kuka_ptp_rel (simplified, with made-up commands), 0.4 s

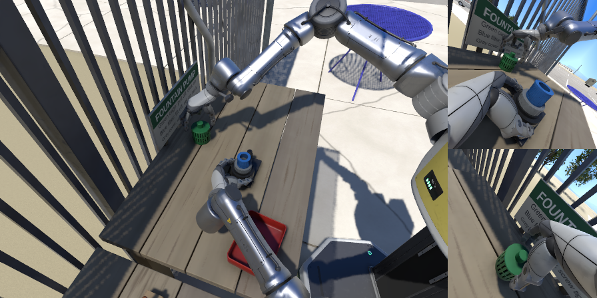R joints 98 65 -121 90 85 -21 39, 769 -365 74, 0 0 -100, 97 25 0, 85, tips 10 0 134, 26 103 136, 7 101 135, -11 43 71. L joints 57 16 -49 73 110 -51 14, 602 -186 34, -67 -62 -41, -68 73 0, 69, tips 12 -9 134, 26 -94 136, 7 -93 135, -11 -47 60. Torso joints 676. Camera 604 348 729, 7 -67 -74, -100 -9 -1

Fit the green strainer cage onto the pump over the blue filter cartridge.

R: PTP_REL {A1 -1.70, A2 -0.37, A3 0.16, A4 -0.34, A5 -2.65, A6 1.03, A7 1.99}
R: GRIP(75.6)
R: SET_thumb({thumb_x 0.4, thumb_y -3.4, thumb_z -0.8})
R: SET_index({index_x 0.7, index_y -1.2, index_z -1.0})
R: SET_middle({middle_x 0.0, middle_y -2.7, middle_z 0.0})
R: SET_ring({ring_x 0.0, ring_y 0.0, ring_z 2.5})
L: PTP_REL {A1 -0.04, A2 0.00, A3 0.00, A4 0.00, A5 0.00, A6 0.00, A7 -0.05}
L: GRIP(54.0)
